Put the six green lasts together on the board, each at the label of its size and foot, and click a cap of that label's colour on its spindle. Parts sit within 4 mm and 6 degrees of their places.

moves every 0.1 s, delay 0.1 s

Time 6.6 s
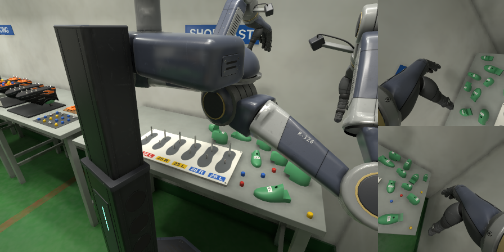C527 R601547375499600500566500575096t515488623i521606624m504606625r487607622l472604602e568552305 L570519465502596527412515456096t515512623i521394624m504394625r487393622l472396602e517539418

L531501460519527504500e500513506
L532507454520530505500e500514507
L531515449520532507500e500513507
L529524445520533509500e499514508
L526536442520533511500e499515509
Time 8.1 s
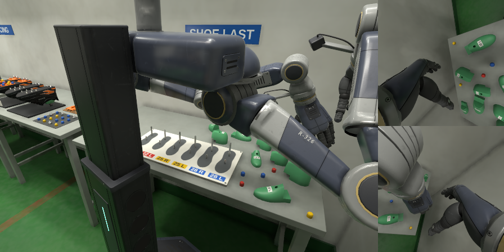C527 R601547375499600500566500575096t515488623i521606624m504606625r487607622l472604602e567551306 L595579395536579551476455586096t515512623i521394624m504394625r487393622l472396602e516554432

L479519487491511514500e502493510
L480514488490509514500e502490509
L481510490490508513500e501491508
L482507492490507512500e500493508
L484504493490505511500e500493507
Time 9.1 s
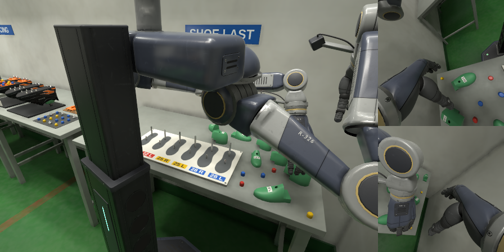C527 R601547375499600500566500575096t515488623i521606624m504606625r487607622l472604602e567551305 L578590383508599512513487598096t515512623i521394624m504394625r487393622l472396602e516547442

L494497498494501504500e500497502
L495497499495500504500e499497502
L496498500496500503500e500497501
L496498500497500502500e500498501
L497498499498500501500e500498500
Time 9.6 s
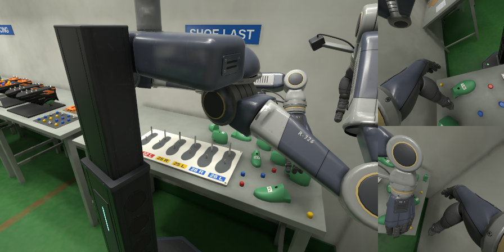C527 R601547375499600500566500575096t515488623i521606624m504606625r487607622l472604602e567552305 L576589382501600501515498599096t515512623i521394624m504394625r487393622l472396602e516545444

hold
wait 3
L497499500
L496499500
hold
hold
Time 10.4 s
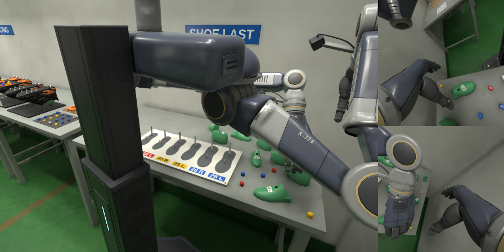C527 R601547375499600500566500575096t515488623i521606624m504606625r487607622l472604602e568552305 L575588382500600500515500599096t515512623i521394624m504394625r487393622l472396602e516545445

L498510500t500499500i500501500m500502500r500502500l500501501
L498522500t500490501i500510501m500510500r500510500l500507504
L498533500t500489501i500513501m500512500r500512500l500508504
L499539501t500487501i500513501m500512500r500512500l501508504
L498534500t500494500i500505500m500505500r500505500l501507503
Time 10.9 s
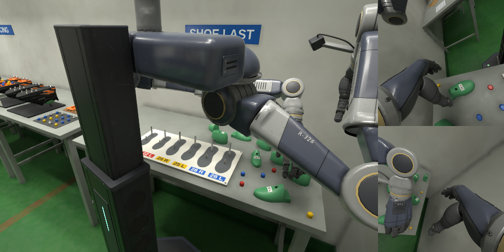C527 R601547375499600500566500575096t515488623i521606624m504606625r487607622l472604602e568552305 L575597382500600500515500599086t515504624i521404625m504402625r488402622l472401605e516550445

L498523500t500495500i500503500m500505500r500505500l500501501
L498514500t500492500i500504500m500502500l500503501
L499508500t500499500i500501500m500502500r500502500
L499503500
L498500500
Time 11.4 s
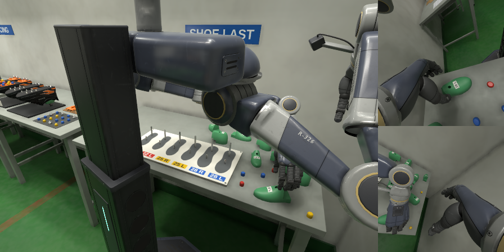C527 R601547375499600500566500575096t515488623i521606624m504606625r487607622l472604602e568552305 L575610382500600500515500599067t515493624i521412626m504410625r488410622l473410609e514556443

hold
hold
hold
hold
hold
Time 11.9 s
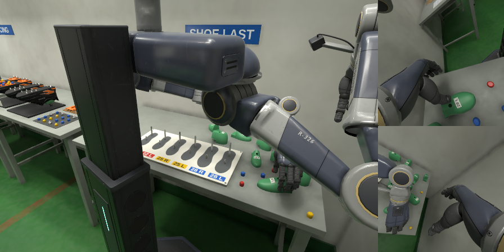C527 R601547375499600500566500575096t515488623i521606624m504606625r487607622l472604602e568552305 L575610382500600500515500599071t515496624i521411626m504410625r488410622l473411609e514556443

L499490505499497500500t500497500i500503500m500504500r500503500l499500500e500495509
L499480512500492500500t500492500m500502500
L499479526500482500500t500497500m500503500
L499484537500473500500t500491500i500505500m500503500
L499490544500468500500t500502500i500500499m500501500l499496499
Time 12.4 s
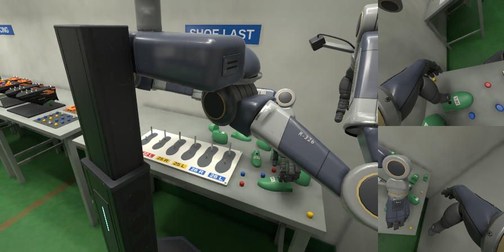C527 R601547375499600500566500575096t515488623i521606624m504606625r487607622l472604602e568552305 L575604388500600500501500600063t515491624i521413626m504412625r488412622l473413610e512555453

L499494544500466500500i500499500e474504549
L499498543500466500500l500497499e474501543
L499499543500466500500l501500500e474500537
L499499544500466500500e474500532
L499499545500467500500l500501500e476498527
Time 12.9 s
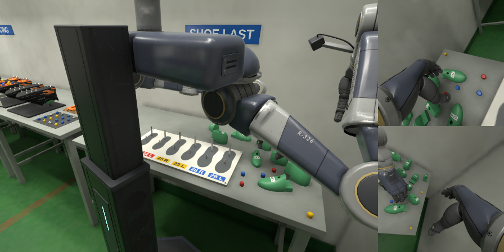C527 R601547375499600500566500575096t515488623i521606624m504606625r487607622l472604602e567552305 L575601412500600500441500581064t515492624i521413626m504414625r488413622l472410609e498557479

L499500545500467500500e478496523
L500499545500466500500e481496519
L500499544500466500500e484497515
L500500544500466500500e486497512
L500499544500466500500
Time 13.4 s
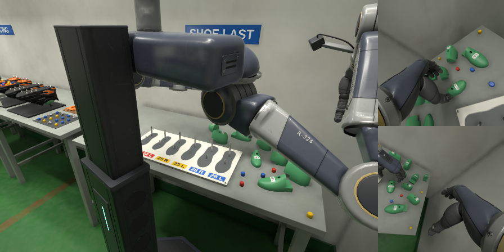C527 R601547375499600500566500575096t515488623i521606624m504606625r487607622l472604602e567552305 L574601435501600500407500536064t515492624i521413626m504414625r488413622l473411609e485556491

L499499544500466500500
L499500544500466500500
L500500545500466500500e499499501
L500500544500466500500e502496500
L500501544500467500500
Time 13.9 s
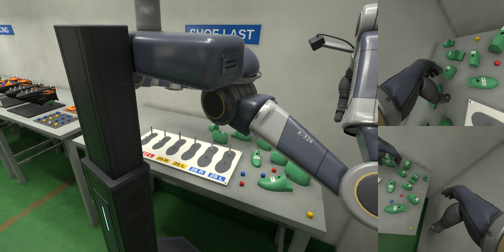C527 R601547375499600500566500575096t515488623i521606624m504606625r487607622l472604602e567552305 L574601462500600500406500467064t515492624i521413626m504414625r488413622l472411609e481556494

L500505543500467500500
L499509541500469500500
L499514532500479500500
L499516521501489500500e502503497
L499513511501496500500
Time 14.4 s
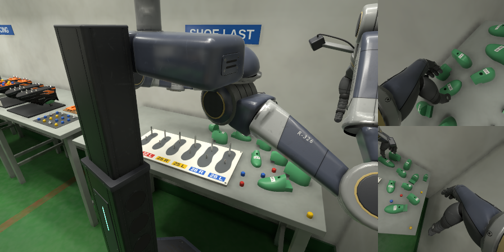C527 R601547375499600500566500575096t515488623i521606624m504606625r487607622l472604602e567552305 L574605484500600500438500422064t515492624i521413626m504414625r488413622l472411609e483557492

L499509504
L498505500
hold
L499500500
hold
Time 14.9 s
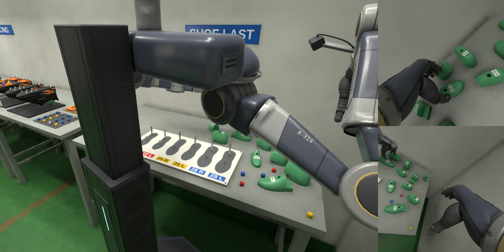C527 R601547375499600500566500575096t515488623i521606624m504606625r487607622l472604602e567552305 L574610487500600500441500419064t515492624i521413626m504414625r488413622l472411609e483558491

hold
hold
R504505509500503500500t500508501i500492501m500492500r500492500l500494503 L495488501
R510513519501507499500t500512501i500488501m500488500r500488500l500491505 L488478504500501500500
R516520531502513499500t500512501i500487501m500488500r500488500 L474474510500503500500
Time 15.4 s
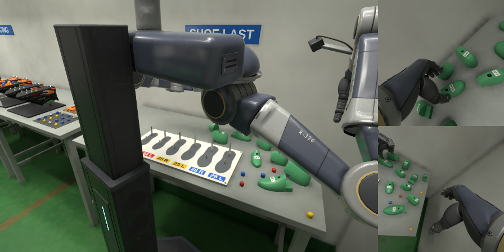C527 R602548377499600500568500574096t515490624i521603625m504605625r487605622l472603603e568552306 L573608487500600501441500419064t515492624i521413626m504414625r488413622l472411609e482558492

R521525539502519499500t500512500i500489500m500488500r500488500l501494503 L459477516500505500500e462493524
R523527542502521499500t500511500i500490500m500488500r500488500l501491503 L449483520499506500500e450496525
R523527543502521498500t500511500i500495500m500497500r500494500l501493502 L445491521499507500500e443502520
R523527542503521498500t500502500m500498500l500498501 L443495520500507500500e439504514
R524527542503522499500t500508500i500496500m500497500r500499500l500497500 L443496520500507501500e437503508
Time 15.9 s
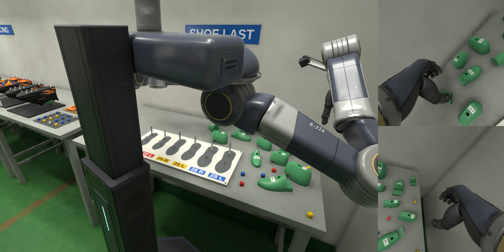C527 R614562397501600503588498548061t515509624i521585626m504586625r488585622l473589609e579553318 L552598495501600500434501425064t515492624i521413626m504414625r488413622l472411609e460556502

R525528542503522499500t501521497i500488499m500492499r500498500 L444496520499507501500e436502502
R525528543503521499500t500503500i500499500m500499500l500497500 L444497521499507501500e435501496
R524528543503521499500t500493500i500503500m500501500 L444497521500507500500e434500490
R524528542503522499500m500502500 L444496521500507500500
R524529542504522500500e511506552 L443496521500506501500
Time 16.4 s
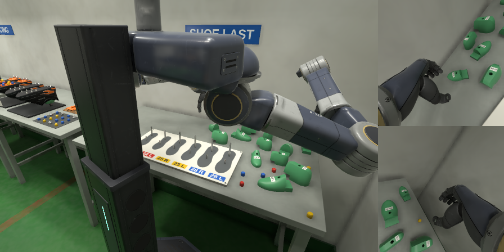C527 R627577421503600507599496510050t515517624i521581626m504584625r488584622l473586609e591555341 L521596506500600500424501435064t515492624i521413626m504414625r488413622l472411609e423557501

R525529542504522500500e507504554 L443496521500506500500
R525529541503521500500e503503557 L444497520500507500500
R524530540503521500500e499501559 L444496521500507501500
R523532538504521501500e494500559 L444496521500507501500
R520534533504518501500 L446496520499506500500
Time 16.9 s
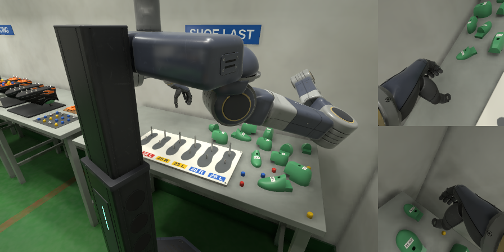C527 R641596447506599512594498466058t515511624i521583625m504584625r488584622l473586609e593557371 L487594517500600500416500446064t515492624i521413626m504414625r488413622l472411609e393556484

R514531523502512500500 L456497516500505500500
R508525512501506500500 L468498511500504500500
R504517504 L480498506
R502510501501501499500 L489498503
R501505499 L495499501
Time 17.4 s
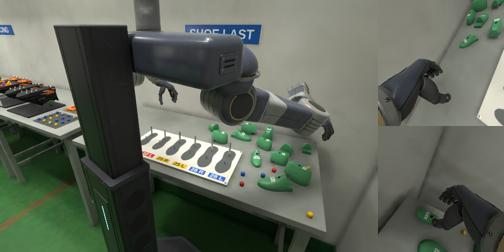C527 R647609456507599513588500453058t515511624i521583625m504584625r488584622l473586609e588558389 L469593524501600500412501452064t515492624i521413626m504414625r488413622l472411609e382556470

R500502499
L499500499
hold
hold
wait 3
R499499497 L501499498
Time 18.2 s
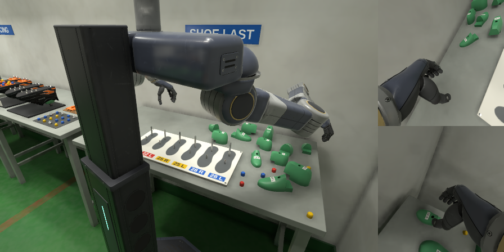C527 R647610457508599514588500452058t515511624i521583625m504584625r488584622l473586609e588559390 L468593524500600500412500452064t515492624i521413626m504414625r488413622l472411609e382556469

hold
L501499498
hold
hold
R497499501
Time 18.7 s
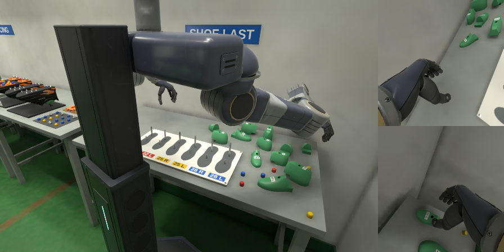C527 R647610456508599514588500452058t515511624i521583625m504584625r488584622l473586609e588559389 L468593524500600500412500452064t515492624i521413626m504414625r488413622l472411609e382556470

R495499503500499501500
R494500503
R494500503500499500500
R495500502
R497499501500499500500
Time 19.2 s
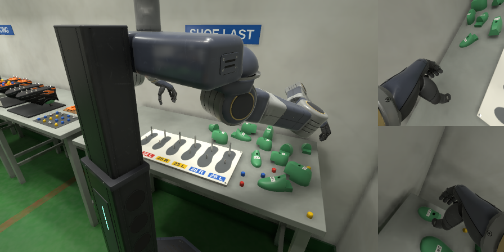C527 R644610458507599514588500453058t515511624i521583625m504584625r488584622l473586609e587559390 L468593524500600500412500452064t515492624i521413626m504414625r488413622l472411609e382556470

hold
hold
hold
R500506499501500500500
R499512499
R499519499
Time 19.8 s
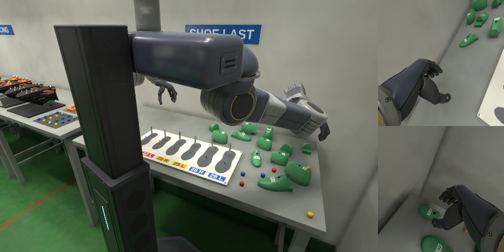C527 R644611459507599514589500454058t515511624i521583625m504584625r488584622l473586609e587560390 L468593524500600500412500452064t515492624i521413626m504414625r488413622l472411609e382556470

R499523499
R499525499e495506503
R500523499t500505500i500496500m500496500r500496500l500496500
R500518498t500513500i500488500m500488500r500488500l500488500
R499513498i500488500r500488500l500488500
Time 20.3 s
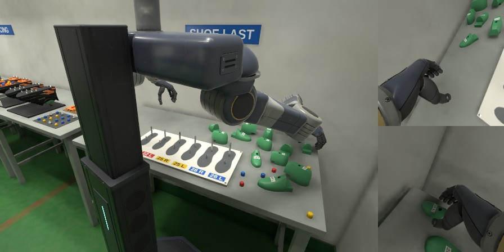C527 R644623459507599514589501454056t515511624i521583625m504583625r488583622l473585609e585564391 L468593524500600500412500452064t515492624i521413626m504414625r488413622l472411609e382556470

R499508499t500511500i500488500m500488500r500488500l500489500
R500504499t500503499i500497499m500499500r500495500l500496500
R499503499500499500500t501519495i500491497m500498499
Rt503535487i499483495m500495497r500496499
Rt504540484i499479494m500491497r500494498
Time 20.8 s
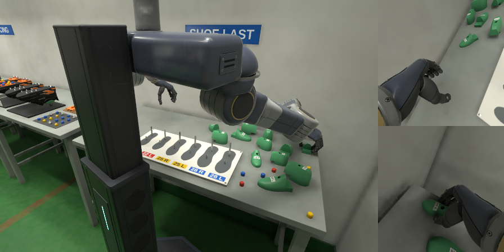C527 R644627459507599514589500454036t515521624i521572625m504572625r488570622l473571609e584565392 L468593524500600500412500452064t515492624i521413626m504414625r488413622l472411609e382556470

Ri499478494
Rt504539484i499475493m501488497r501494498l500497500
hold
R500501497t503537485i500475493m501489497
R500492497t503535486i500477493r500496499
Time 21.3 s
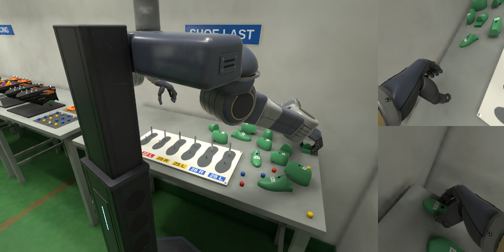C527 R644627459507599515589500455032t516525624i520572625m504571625r488569621l473569609e584565392 L468593524500600500412500452064t515492624i521413626m504414625r488413622l472411609e382556470

R500480498t502533488i500478494m500491497r500497500
R500464499t501530489i500480494r500499500
R497455498500499500500t501528490i500481495
R488454499500494500500t501527491m501492497r500499500e511484486
R477458500500487500500t501526492i499482496r500499500
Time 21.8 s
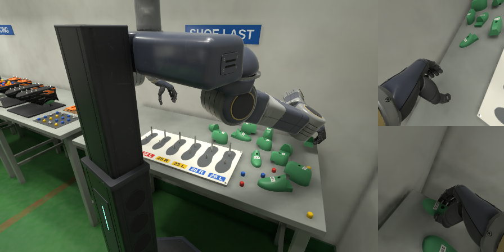C527 R644616459507599514589500455032t516525624i521572625m504571625r488567621l473568609e587562389 L468593524500600500412500452064t515492624i521413626m504414625r488413622l472411609e382556470

R463470500500480500500t501525492
R452483501500475500500t501525492i499483495
R447492502500472501500t501524493i500484496m500493498e501511473
R446497502500471501500e500508476
R445500502500471500500t502526492i500483496e499508479
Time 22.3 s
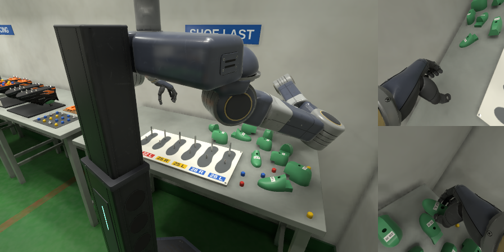C527 R622599459501599516600500492033t515524624i521572625m504571625r488567621l473568609e591562375 L468593524500600500412500452064t515492624i521413626m504414625r488413622l472411609e382556470

R445500503500472500500i499484496e498508483
R445500503500472501500e498507487
R446500503500472501500e498505489
R446500503500471501500e499503491
R445499503500471500500e499502495
